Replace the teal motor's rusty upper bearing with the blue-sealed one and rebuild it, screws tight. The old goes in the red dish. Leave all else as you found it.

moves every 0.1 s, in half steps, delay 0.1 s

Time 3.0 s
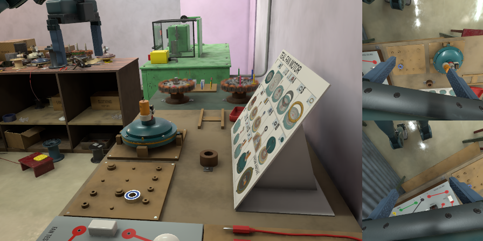C522 R394528347500600499544501590110e356484284 L440526424501600500544499590110e383482472

hold
B500501500
B500503498
B499506496
B499509495
B499511494
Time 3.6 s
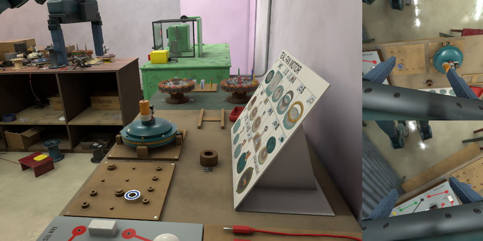C522 R395528348500600499545501589110e356484286 L442526425501600500545499589110e385482473

B499514492
B499517490
B498520488
B498522487
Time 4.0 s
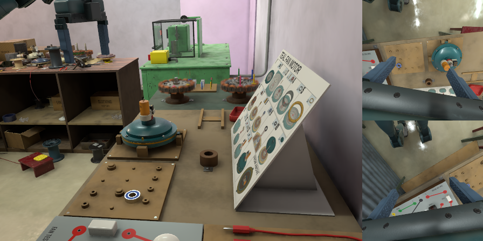C522 R397528352500600499547501588110e356484291 L446526428501600500548499588110e390482478

B498525486
B498527485
B498529483
B497531482
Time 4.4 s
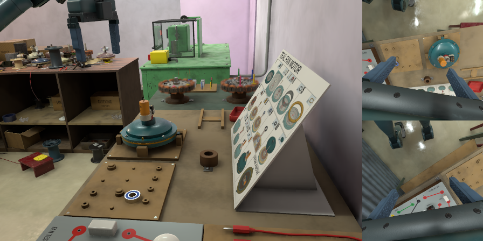C522 R400528359500600499551501586110e357484300 L452526432501600500552499586110e399482484

B497533481
B497535480
B498536479
B497537479
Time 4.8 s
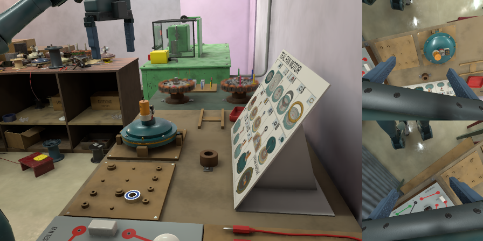C522 R405528367500600499556501583110e358484311 L461526437501600500557499582110e411482492

B497538478
B497539477
B497540477
B497540477
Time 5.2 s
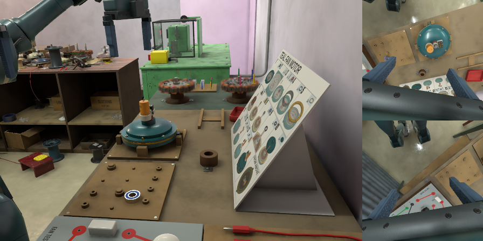C522 R410528375500600499561501579110e360484323 L471526442501600500562499579110e426482501

B497540477
B497540477
B497541476
B497540477
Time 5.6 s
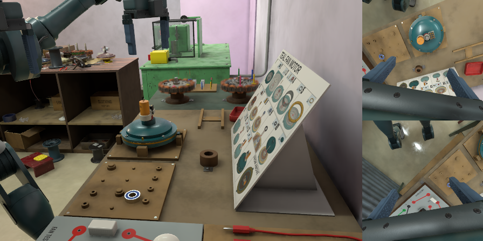C522 R417528384500600499566501575110e363484336 L482526446501600500567499574110e441482508

B497539477
B497538478
B497537478
B498536479
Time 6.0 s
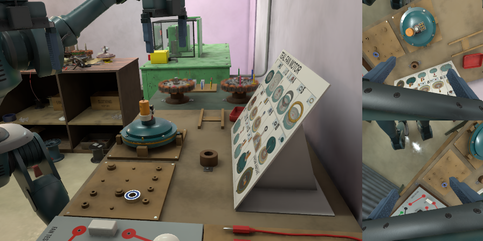C522 R425528393500600499572501569110e367484347 L494526450501600500572499569110e457482515

B498535480
B497533481
B497531482
B498530483
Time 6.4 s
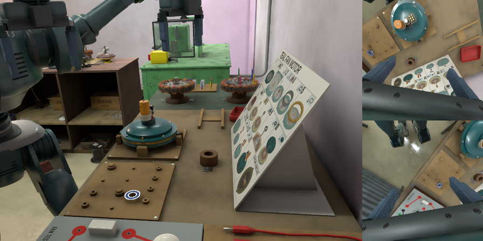C522 R431528400500600499576501565110e371484357 L504526453501600500576499565110e470482519

B498528484
B498525486
B498522487
B498520488
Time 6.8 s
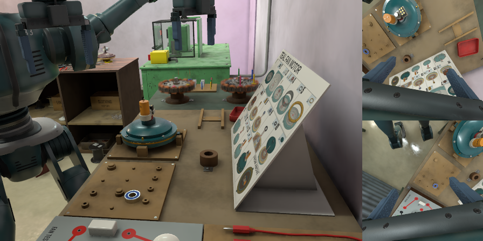C522 R436528404500600499578501562110e375484365 L511526454501600500579499562110e481482522

B498518490
B499515492
B499512493
B499509494
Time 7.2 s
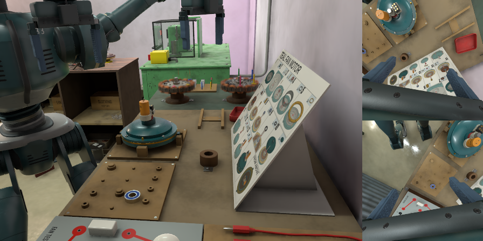C522 R440528407499600499580501560110e377484369 L516526455501600500580499559110e487482524

B499507496
hold
hold
hold
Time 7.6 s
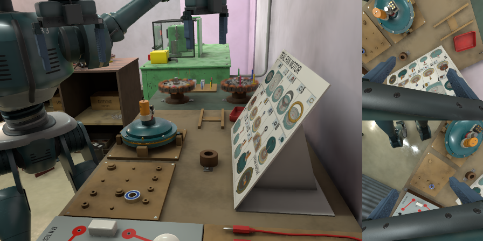C522 R441528408499600499581501559110e378484371 L518526455501600500581499559110e489482524

hold
L503500503500498500500
L507500507499494499500
L513498512500490497500
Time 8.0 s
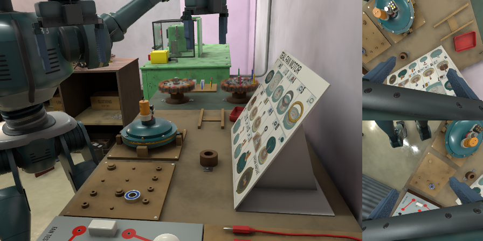C522 R441528408500600499581501559110e378484371 L518526456501600500580499560110e489483525

L519496521500484494500
L526496528500478494500
L534496537498472493500
L538498544497466492500e491512527
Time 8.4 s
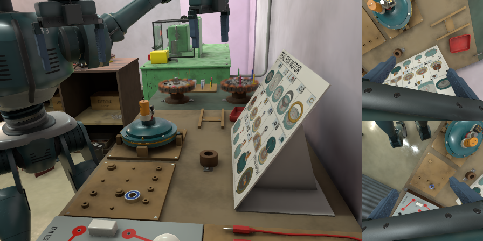C522 R441528408500600500581501559110e378484371 L524525462505600500569497572110e488485528

L542498551497462492500e488512530
L544500558497456492500
L546504562497452492500
L547508567495450490500
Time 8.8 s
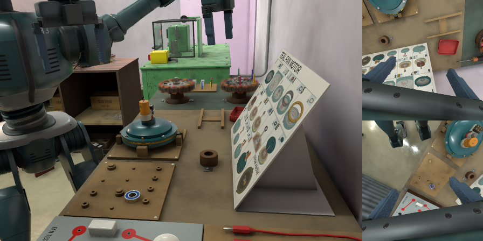C522 R441528408500600500581501559110e378484371 L533525474512599499543496590110e486489535

L546512571495448490500
L543516571497446492500e495536528
L543522568497444494500e499542524
L540528565496442493500e502544521
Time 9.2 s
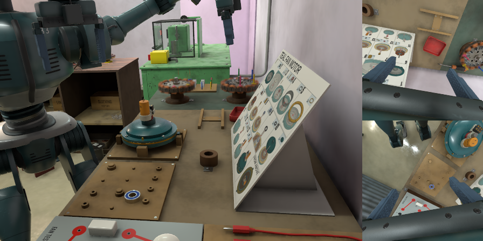C522 R441528408500600500581501559110e378484371 L542528487517598501509497600110e485497541

L537532563497442494500e502546518
L535534556497444494500e505546513
L535538550497444494500e507544507
L534538543498446493500e507540504
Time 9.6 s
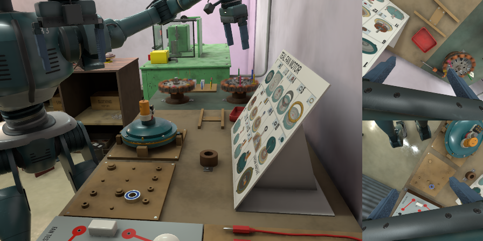C522 R441528408500600500581501559110e378484371 L551536502520598506462502592110e486507544

L529536536501448493500e510538498
L528532526501450493500e517542491
L529528519501452490500e515536490
L529524513503454489500e514526488
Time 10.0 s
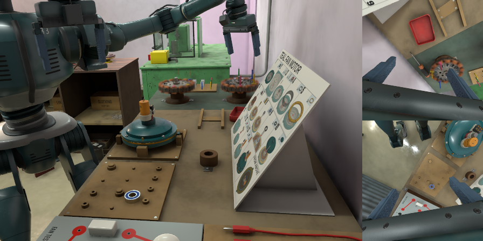C522 R441527408500600500581501559110e378484371 L556543508521597513433505574110e489515543

L526518511503458489500e518524484
L526512505503460489500e519522482
L524506501504464487500e518516481
L523500499504466484500e517510483
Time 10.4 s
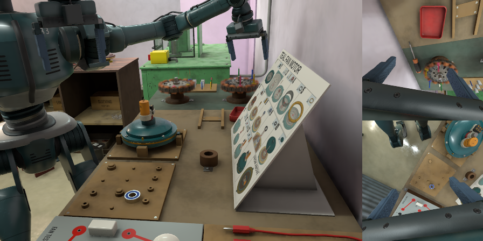C522 R441527408500600499581501559110e378484371 L562546510524594523413511548110e492519539

L521496501504468484500e515508484
L520494499502472486500
L518492498504476487500
L516490498504478487500
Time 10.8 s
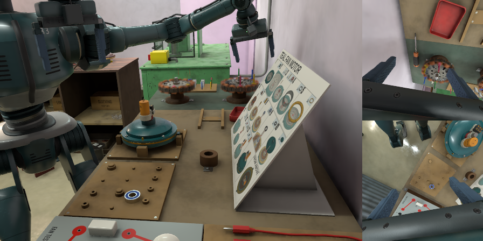C522 R441528408500600499581501559110e378484371 L566546510528591529407519530110e495521535

L513488498503482489500
L510488498501486490500
L508490500501490493500
L506494500503492494500
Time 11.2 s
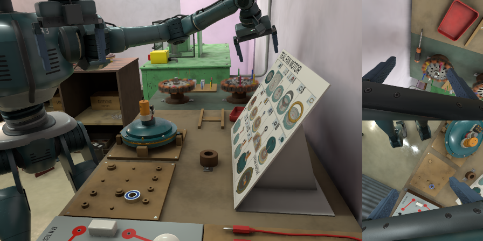C522 R441528408500600499581501559110e378484371 L569543510531588535405526518110e497521533

L503496500501496496500
hold
hold
hold
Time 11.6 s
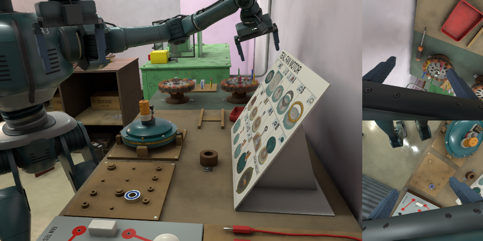C522 R441528408500600499581501559110e378484371 L569542510532588536405528516110e497521532

hold
hold
L500502500
L500504500
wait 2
L501502501500500500460
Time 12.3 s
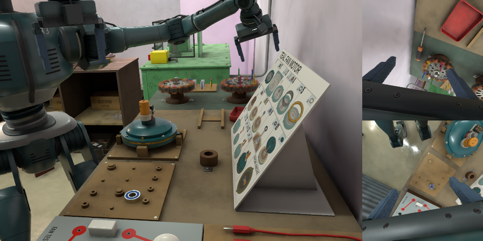C522 R441528408500600499581501559110e378484371 L569543510532588536405528516110e497521533

L507514507500500500460
L513532512500500500460
L520550522500500500464
L528566529
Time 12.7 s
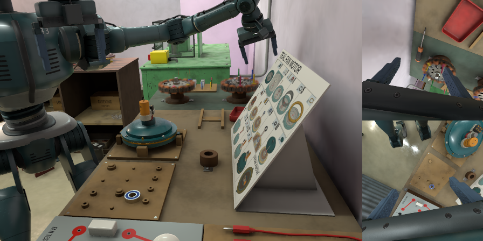C522 R441528408500600499581501559110e378484371 L573551513532587537405528516078e496521534

L531574532499500501500
L531574532
L531572532
L528568529
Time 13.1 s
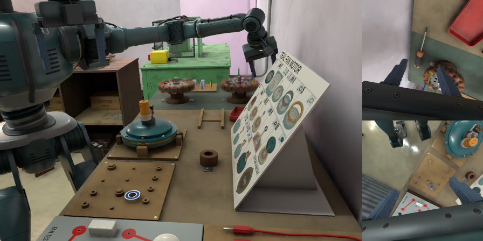C522 R441528408500600499581501559110e378484371 L579565519531588536405527516064e496522534

L522554521
L516536515
L509518508
hold
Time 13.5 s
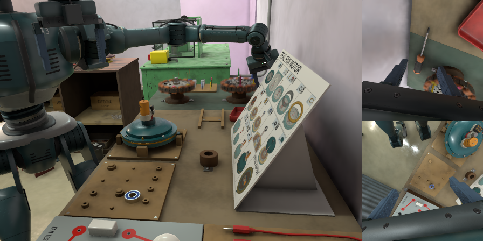C522 R441528408500600499581501559110e378484371 L582573523531588536405527516064e497523533

hold
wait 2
L500498500
L500496500
hold
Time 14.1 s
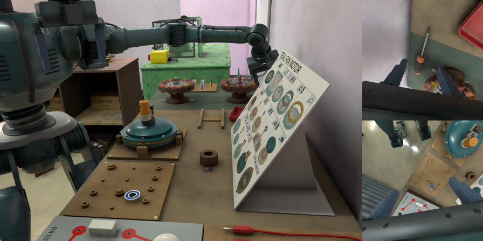C522 R441528408500600499581501559110e378484371 L582573523532588536405527516064e497523533

L500498500
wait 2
L504514507500500500460
L510528512500500500460
L513538515500500500460
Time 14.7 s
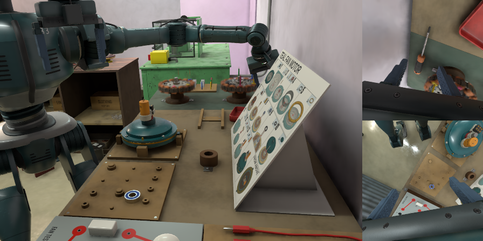C522 R441528408500600499581501559110e378484371 L583576524532588536405528516054e497524532

L513540515500500500466
L513542518
L515544519
L516544518
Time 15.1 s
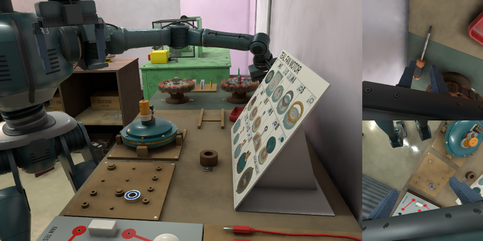C522 R441528408500600499581501559110e378484371 L586583528532588536405528516023e498526530

L516544518
L515544517
L513540515
L512530511
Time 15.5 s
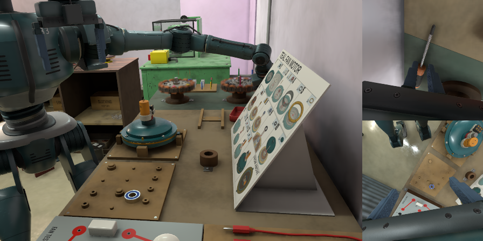C522 R441528408500600499581501559110e378484371 L590594532532588536405527516020e500530525

L509520508
hold
L500504503
hold
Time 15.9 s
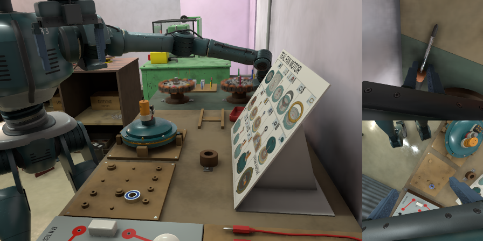C522 R441528408500600500581501559110e378484371 L590596533532588536405527516020e501531523

hold
L501502501
L501498501500500500480
hold
hold
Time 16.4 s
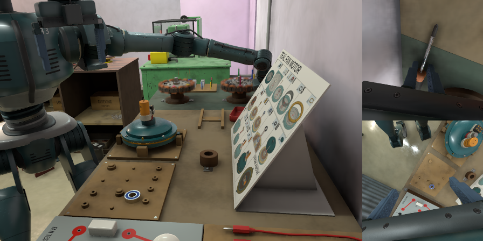C522 R441528408500600499581501559110e378484371 L591596533532588536405527516008e501531524

hold
hold
hold
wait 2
L494478494
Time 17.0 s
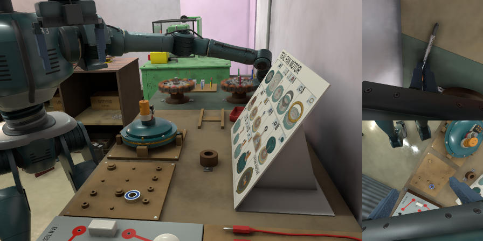C522 R441528408500600499581501559110e378484371 L591596533532588536405528516004e501531524

L488454486
L481428476
L477412470
L476402467
